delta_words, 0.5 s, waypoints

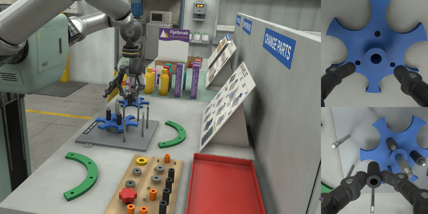R -95 338 1050, 1 100 -3, -99 1 13, 13, tips 0 -17 145, 23 87 140, 0 14 147, -23 88 140. L -110 434 1417, 0 100 -1, 0 1 100, 48, tips 0 34 145, 23 -102 129, 0 -32 147, -23 -102 129. Base. Camera 495, 2 34 94, 100 -6 0

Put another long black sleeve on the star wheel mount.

R left 26 down 11 away 44 cw 8 close 13t500503499i500500500m500494498r500504496 L right 0 close 1t500499501i500500500m500500500r500500500 B500500500
